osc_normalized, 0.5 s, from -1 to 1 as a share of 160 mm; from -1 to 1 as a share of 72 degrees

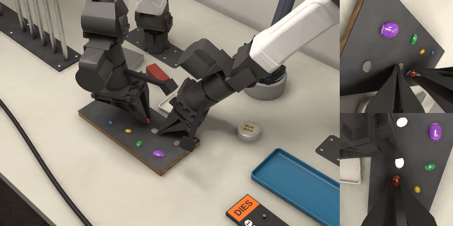R 294 -98 44, -11 13 -99, 93 35 -5, 12. L 288 -57 27, 26 -60 -76, 28 -70 65, 0. Camera 830 493 816, -52 -50 -69, -69 72 -1

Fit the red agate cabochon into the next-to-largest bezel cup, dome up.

[-0.014, 0.081, -0.044, -0.017, -0.010, -0.002, 0.69, 0.000, 0.000, 0.000, 0.000, 0.000, 0.000, 1.00]
